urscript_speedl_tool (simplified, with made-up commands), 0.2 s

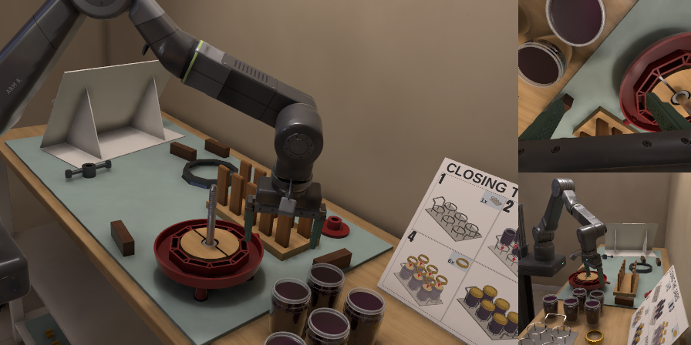R 88 468 769, 0 98 20, -100 -1 3, 110. Base. Camera 600, 4 40 91, 99 -10 0

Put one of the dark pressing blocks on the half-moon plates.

speedl(in_tool([-0.125, -0.199, 0.028, -0.22, -0.06, -1.01]), a=5)
rq_move(0)
set_base([0.000, 0.000, 0.00])
